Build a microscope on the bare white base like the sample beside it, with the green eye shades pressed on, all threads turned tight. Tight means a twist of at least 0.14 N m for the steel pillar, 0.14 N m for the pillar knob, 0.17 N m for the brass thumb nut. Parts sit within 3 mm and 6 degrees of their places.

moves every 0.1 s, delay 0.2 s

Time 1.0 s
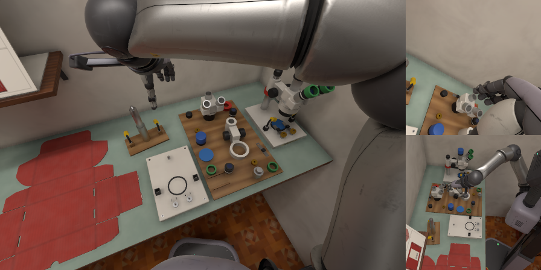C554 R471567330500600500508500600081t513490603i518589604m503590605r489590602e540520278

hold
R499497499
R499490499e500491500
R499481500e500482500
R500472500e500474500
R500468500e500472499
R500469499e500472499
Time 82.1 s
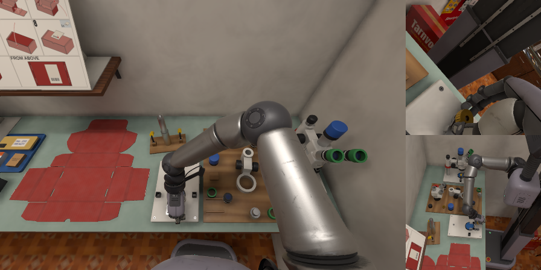C554 R479660283500600501498501400017t514522605i521551606m505553605r492534556e528564302

R499500499500568500500t500514496i499496498m500495498r500500497
R499499499500570500500i499496499m500494498
R499499499500570501500t501514496i499495498m500493497r500500498
R499499500500570501500t501515495i499494498m499492497r500500498
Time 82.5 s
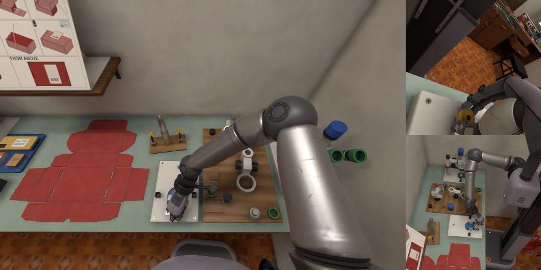C554 R478660283501600500431501428015t513525605i520551605m505554605r492534553e539560302

R499499500500570501500t502517494r500500498e506494498
R499500501500570500500r500500498
R500499501501547499500t501509498i499497499m500496498r500500499
R501499501501507499500t500499500i499500500m501500500r500500501
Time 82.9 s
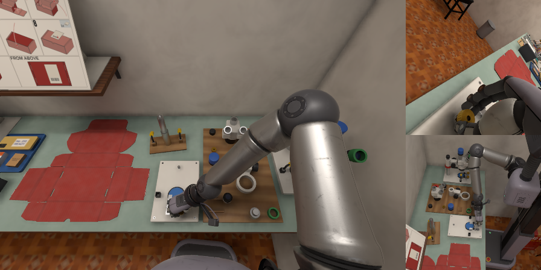C554 R478660282500600499400500502014t513525604i520551605m505554605r492534550e542557301

R500498501501470500500t500497500i500501500m501501500
R501498501500450500500t500496500i500502500m501502500
R501498501500443500500t499496500i500503500m500504500
R501499501500442500500t499496500i500505500m500504500r500500501
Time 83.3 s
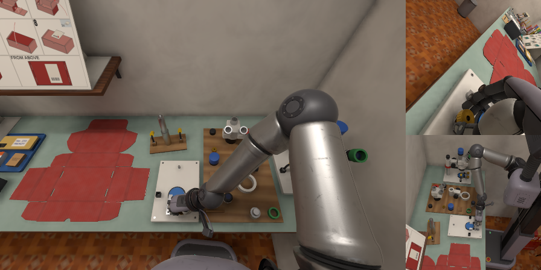C554 R478660283500600500400500491019t513522605i520553605m505556606r492534551e542556301

R500500501500442500500i500505500r500500503e490511503
R501500500500442500500t500499500m500501500r500500503
R500500499500442500500t500507500i500496500m500494500r500500503
R500499499500442499500t500507500i500496500
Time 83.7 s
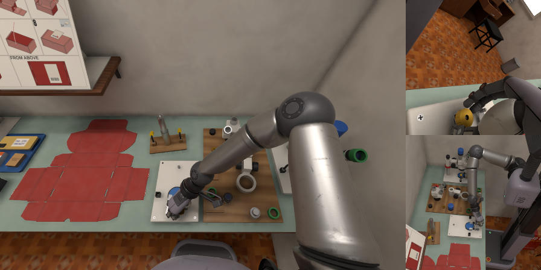C554 R478660283500600500429500430027t512519605i520558605m505560606r492534554e540559302

R500500499500443499500i500495500m500494500
R500501499500443499500t500500499i500495500m500494499
R500501499499453499500m500499499
R499500499500470499500i500495500
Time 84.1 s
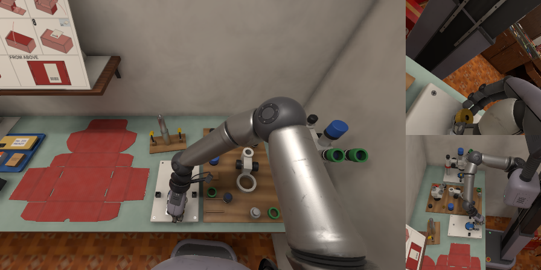C554 R478660283500600500489500401018t513523605i520553605m505554606r492534555e529563302

R500500500t499505499i500499499m500498499
R500500500500496500500t500511498i499497499m500494499r500500499
Rr500500497
Rt500511498i499496499m500494498
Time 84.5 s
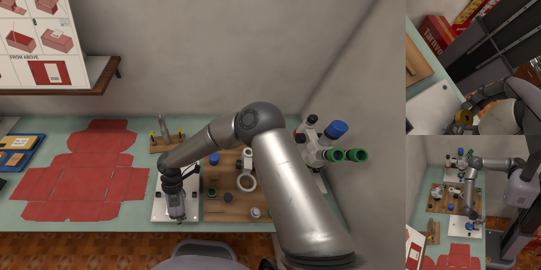C554 R478660283500600500515500401017t514523604i520552605m506553605r492534555e524564301

R500500499500504500500t500512497i499495498
R500500499500523500500m499494497r500500498
R500500499500545500500r500500498
R500500499500561500500t500513497r500500498
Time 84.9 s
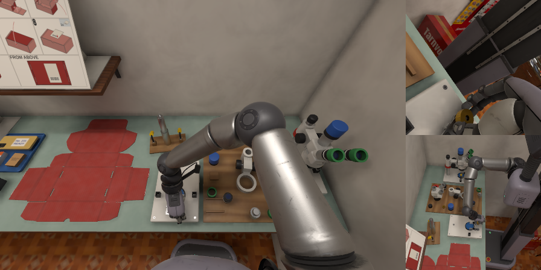C554 R479660283500600500508500400016t514523605i520551605m506553605r492534552e525564302

R499499499500568500500
R499499499500569500500m500493498r500500498
R499499500500569500500t501513496m500493497
R499500500500570500500t501514496i499495499m500492497r500501498
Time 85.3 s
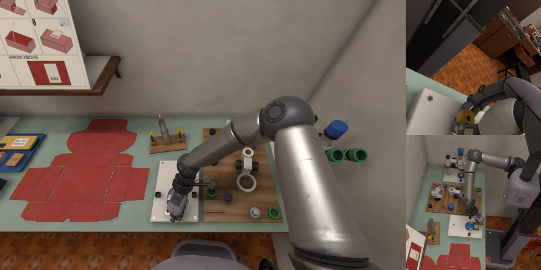C554 R478660283500600500438500421015t513524605i520551605m505553605r492534550e538560302

R499500500500570500500t502516495i499494498m500491496
R500500501501570500500r500501499e501496500
R501500501501562500500t502512496i500496498m500493497
R501499501501528500500t501504499i500499500m500497499
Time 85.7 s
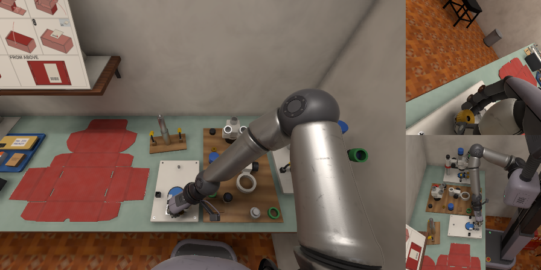C554 R478660282500600499400500492015t512524604i519550605m505553605r492535548e542556301

R501498501501488500500t500499500i500501500m499500500r500499501
R500498501501458500500t500497500i499501500m499501500
R501498500501445500500t500496500i499503500m500502500
R501499500500442500500t499495500i500504500m500504500
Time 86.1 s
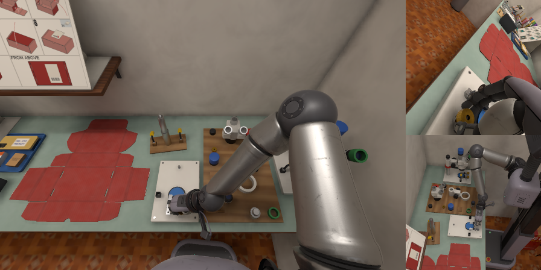C554 R478660283500600500400500500019t513523604i520553605m505555606r492534549e542556301

R501499500500441499500t500496500i500506500m500504499r500500503
R501500501500442499500t500498500r500500504e488514504
R500500501500442499500t500506500i500495500m500494499r500500506
R500500500500442500500t500506500i500495500m500495500
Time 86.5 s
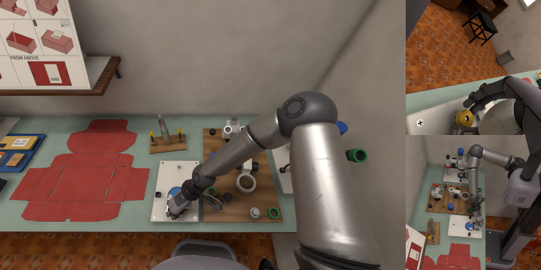C554 R478660283500600500423500436028t512519604i520558605m505559605r492534551e541559302

R499500499500442500500i500495500
R500500499499442500500t500505500i500495500m500498500
R500501499499449499500t500499500i500495500m500501500
R500501499500484499500t500501500i500498500m501500500
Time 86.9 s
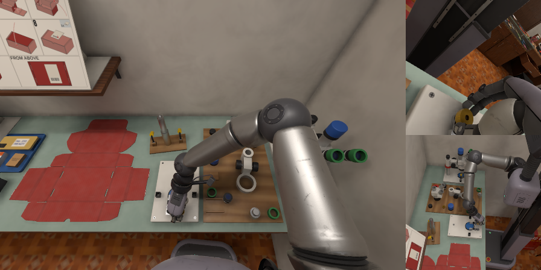C554 R478660283500600500481500402018t513523605i520553606m505555605r492534555e532564302

R499501499500524499500t499507498i500498499m500497499
R500500499500554500500t500514496i499496498m500494498r500500497
R500500499500566500500t500511497i499497498m500496498
R500499499500569500500t501511497i499497499m500496499
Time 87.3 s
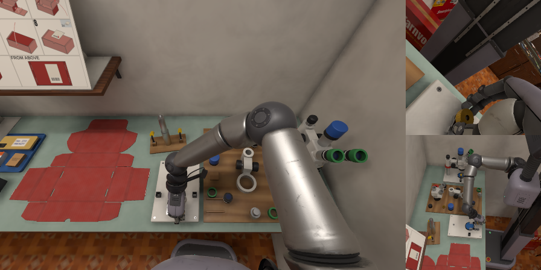C554 R478661283500600500475500403016t513524605i520551605m505554605r492534555e533564303

R499499499500570500500t502512497i499496499m500495498r500500498
R499499499500570500500t502513497i499495499m500494498r500500498
R499499500500570501500t502514496i499494498m499493497r500500498
R499499500500570500500t502515495i499494498r500500498e497494499
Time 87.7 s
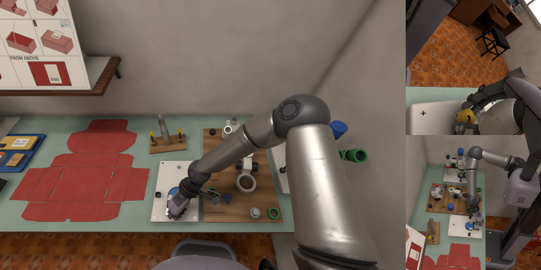C554 R478661282501600500412500452016t512525604i520551605m505554605r492534551e542558301

R500499501501563500500t502511497i499495499m500494498
R501499501501528499500t501504499i500499500m501498500r500500501
R501498501501488499500t500499500i500501500m501501500
R501498501501458500500t500497500i500502499m500502499
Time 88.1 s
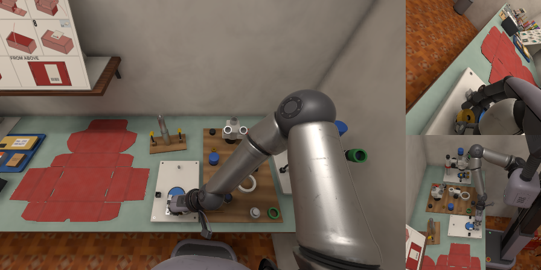C554 R478660283500600499402500520016t512525604i520552606m505555605r492534550e541557301

R501498500500445500500t500496500i500503500m500503500
R501498500500442500500t499496500i500504500m500504500
R501499500500442500500i500505500
R500500501500442500500t500498500m500501500r500500502e491516504
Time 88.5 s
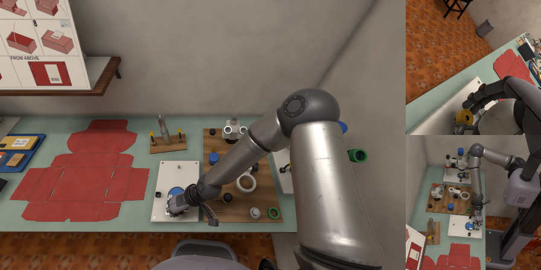C554 R478660283500600500406500466023t512521604i520555605m506558605r492534551e542557301

R500500501500442499500t500506500i500495500m500495500r500500504
R500500500500442499500i500496500r500500504
R500500499500442499500i500495500m500495500
R500501499499442500500t501500500i500495500m500495500
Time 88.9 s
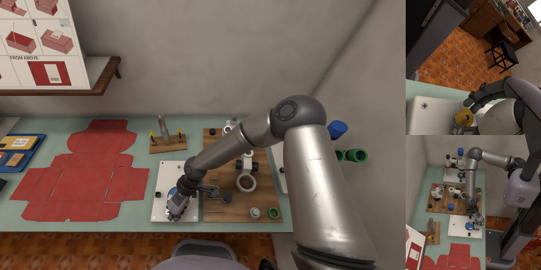C554 R478660283500600501449501414019t512523605i520554605m506556605r492534554e537562302

R500501499499446500500i500495500m499500500
R500501499499462500500t500505499i500499500m500498499
R500500499500480499500t499512497i499498499m500496498r500500498
Rt499518495i499496498m500493497
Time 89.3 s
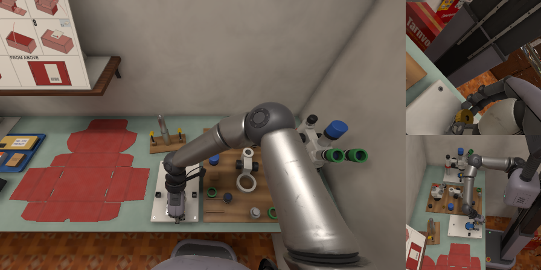C554 R478660283500600500509500400018t514522605i520552606m505554605r492534555e527566302

Rt499518494i499494497r500500497
Rm499493497
Ri499494498r500500498
R500499498500513500500r500500498
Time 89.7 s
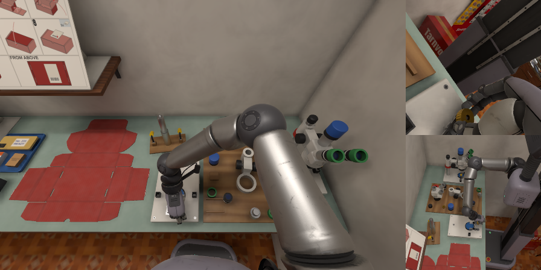C554 R478660283500600500515500401015t514525604i520552605m505553605r492534553e525566302

R500499498500534500500r500500498
R500499498500554500500
R499499498500566500500r500500498
R499499498500570500500
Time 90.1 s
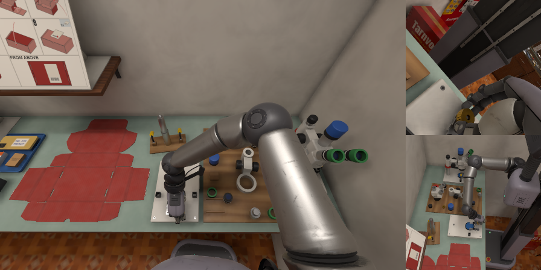C554 R479660283501600500485500401015t513525604i520551605m504554605r492534550e531565302

R498499499500570500500
R498499499500570500500t500516495m500492497r500501498
R498499500500569501500
R498499500501570501500
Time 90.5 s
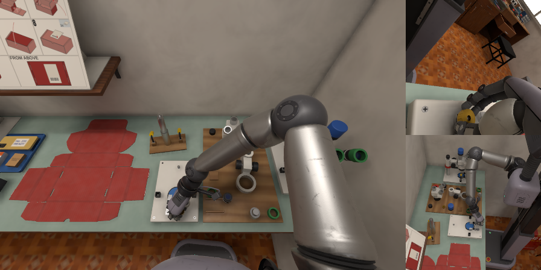C554 R478660282501600500417500444015t512525604i520551605m505554605r492534549e541559302

R499499501501570500500e491497500
R500499502501548499500t501508498i499498500m500496499
R501499502501509499500t501500500i500501500m500499500
R501498501501474500500t501498500i500501500m500501500
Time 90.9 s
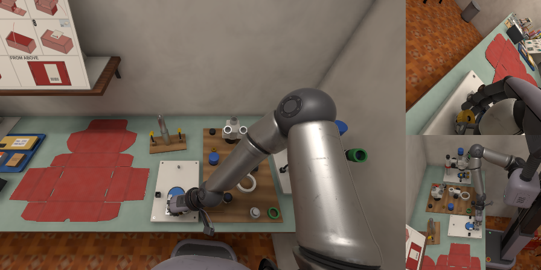C554 R478660282500600499402500517015t511525604i520551605m505555605r492535547e540557301

R501498501501455500500t500497500i500502500m500502500
R501498501500449500500t500497500i500503500m500504500
R501499501500447500500t499497500i500503500
R501499500500447500500t500497500
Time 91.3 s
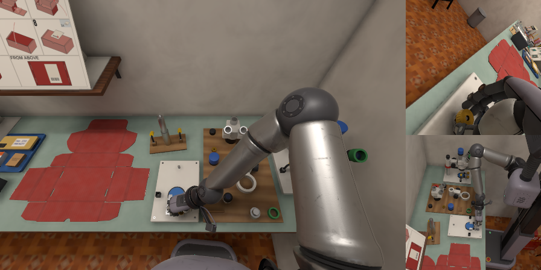C554 R478660283500600500402500479021t512522604i520554605m505557606r492535547e542556301

R501500500500447499500i500503500r500499503e493516504
R500500500500447499500t501507500i500495500m501494499r500499508
R500500500500447499500t501506500i500495500
R499501499500447500500t501506500
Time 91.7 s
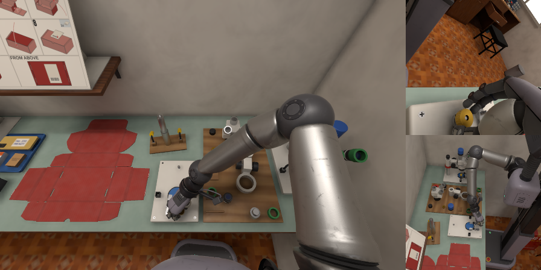C554 R478660283500600500433500426024t512520605i520556605m505558606r492534550e541561302

R500501499500448500500t500501500m500499500
R500501499499468500500t500507498i499497499m500498499
R500501499499504499500t500513496i499495498m499495498r500500498
R500500499500537499500t500517494i499493497m499493497
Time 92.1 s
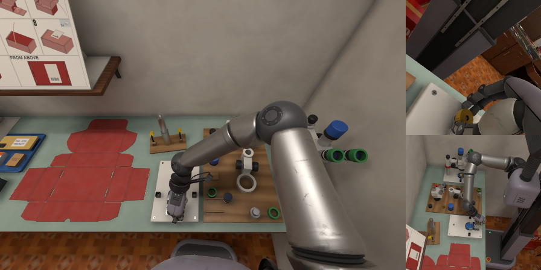C554 R478660283500600500484500401017t514523605i520552605m506554605r492534555e533566303

R500500499500556500500i499493498r500500497
R499499499500563500500t499513496i499495498m500494498
R499499499500564500500t500510497i499496499m500495498r500500498
R499499499500563500500t500512497i499495499m500494498r500500498
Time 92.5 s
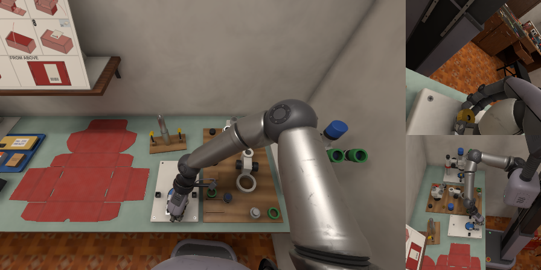C554 R478660283500600500437500422015t513525604i520551605m505554605r492534552e540562302

R499499500500562500500t501513496m500493498r500500498
R500500501501551500500t501515495i499494498r500500498
R500500501501531500500m500492497r500500498
R500500501501514500500i499494498m500491497r500501498
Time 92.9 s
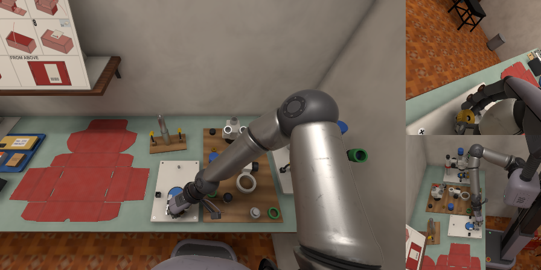C554 R478660282500600499402500482015t512525604i520551605m505555605r492534550e541556301

Rt502513496r500501498
Rt502514496i498493498
Rr500501499
R500500501500503500500e504502501
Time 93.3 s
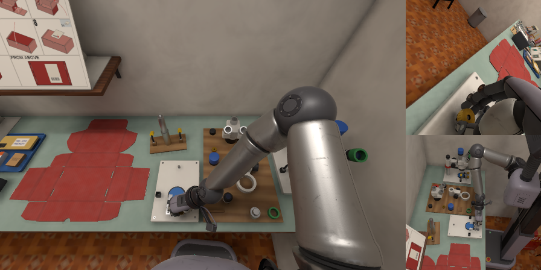C554 R478660283500600500400500495015t512526604i520551605m505555605r492535548e540555301

R499500501500521500500r500501499
R500500501500538500500
R501500501501536500500
Rt500510497i499495498m500493497
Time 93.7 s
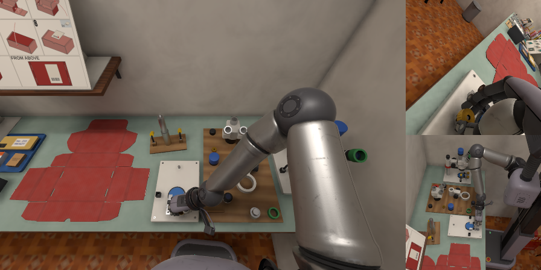C554 R478661283500600499401500514015t513526604i520551605m505555605r492536547e539556301

R501500501t500511497i499494498m500492497
Rt500513496i499493497
Rt500514496i498492497m499490496
hold
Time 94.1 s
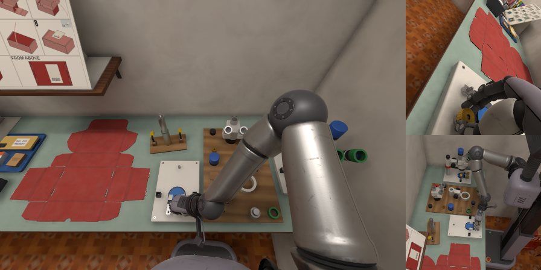C554 R478661283500600500405500533015t513526604i520552605m506555605r492536547e538557302

R500499501500490500500t500507498i499496499m500495498
R500499501500472500500t500499500i501500500m501500500
R500498501500455500500t500498500i501502500m501502500
R501497500500445500500t499498500i500503500m500503500
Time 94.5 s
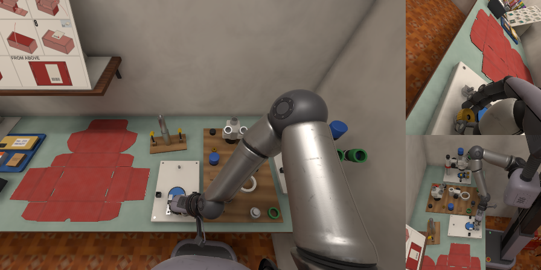C554 R478661283500600500403500523016t513525604i520552605m506555605r492536547e539556301

R501498501500442499500t499497500i500504500m500504500
R501499501500441499500t499497500i500504500m500504500
R501500501500441499500i500503500m500502500e500519504
R501500501500442500500
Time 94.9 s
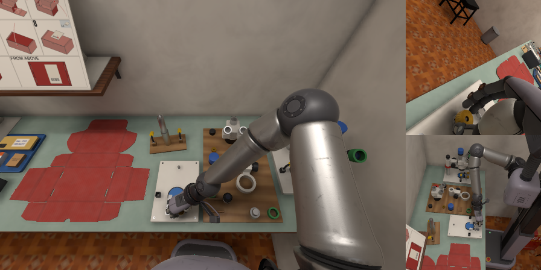C554 R478660283500600500409500458024t513521605i521556605m506559605r492536547e543558301

R500499500500442500500t500506500i499496500m499494500r500498509
R500500500500442500500
R500501499500442499500i499495500m500494500
R500501499499442499500t499500500i500495500m500494500
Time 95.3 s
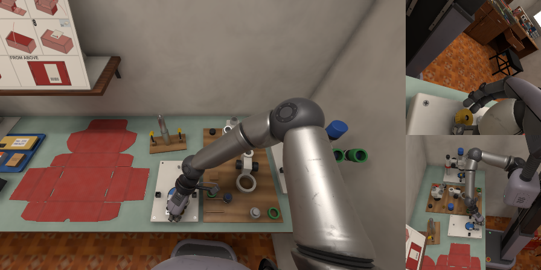C554 R478660283500600501456500410019t513523605i520555605m505556606r492534553e538564303

R499501499499465499500t499502499i500499500m500499499
R499500499500505500500t499509497i500498499m500497498r500500499
R500500499500541500500t500516495i499497498m500496497r500500497
R501500499500561500500t500518494i499494498m500494497
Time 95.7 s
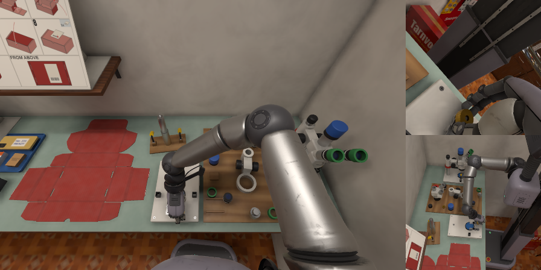C554 R479660283500600500498500400017t514523605i520552605m505554605r492534556e530567303

R500500498500568500500t500514496i499495499m500494498
R499499498500570500500i499496499r500500498
R499499499500564500500t502515496i499495499m499492498r500500498
R499499500500554500500t502516495i499495498m499492497r500500498
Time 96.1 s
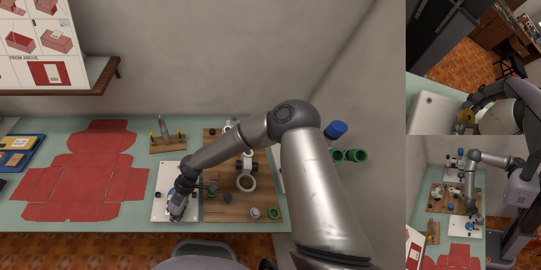C554 R478660283501600500431501428015t512525604i520552605m506555605r492534552e541562302

R499499501500544500500t503516495r500500498
R499499501501539500500r500500498
R499500501501530500500
R500500501501518500500t505515495r500501498
